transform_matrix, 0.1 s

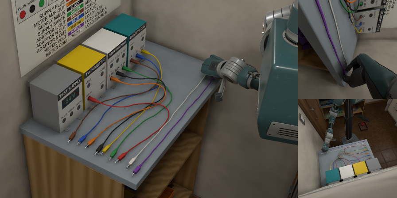R 210 -600 13, -22 -68 -70, 95 -32 2, 1, tips 15 35 124, 16 56 125, 7 44 65, -10 41 58, -22 41 52. Base. Camera 216 921 1104, 12 -76 -63, -98 -20 6
matrix: 0.241 0.946 -0.215 0.210 0.654 -0.323 -0.685 -0.600 -0.717 0.024 -0.696 0.013; gripper: 0.001; thumb: 0.015 0.035 0.124; index: 0.016 0.056 0.125; middle: 0.007 0.044 0.065; ring: -0.010 0.041 0.058; little: -0.022 0.041 0.052
base: 0.000 0.000 0.000

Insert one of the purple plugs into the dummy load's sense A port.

matrix: 0.226 0.948 -0.225 0.211 0.671 -0.319 -0.670 -0.599 -0.706 0.001 -0.708 0.039; gripper: 0.000; thumb: 0.016 0.043 0.122; index: 0.017 0.049 0.123; middle: 0.007 0.045 0.064; ring: -0.010 0.042 0.058; little: -0.021 0.041 0.052
